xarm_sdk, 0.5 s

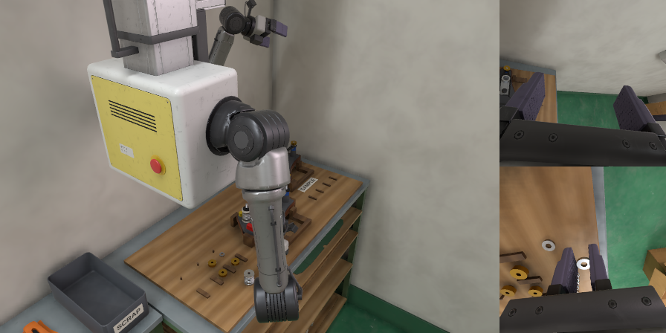R 240 -141 61, 0 0 -100, 2 -100 0, 19. L 624 128 690, 82 -42 -39, -20 -85 49, 94. Base. Camera -518 -653 972, 68 53 -51, 61 -79 -1
right.set_servo_cartesian([239.9, -141.1, 61.5, 180.0, 0.1, 0.9])
right.set_gripper_position(168)
left.set_servo_cartesian([623.5, 128.3, 690.4, 128.2, -51.2, 31.3])
left.set_gripper_position(850)
base.move(0.0, 0.0, 0.0)

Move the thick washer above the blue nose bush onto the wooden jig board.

right.set_servo_cartesian([238.9, -141.8, 27.6, 180.0, 0.0, 0.9])
right.set_gripper_position(258)
left.set_servo_cartesian([623.8, 128.3, 690.7, 128.1, -51.3, 31.4])
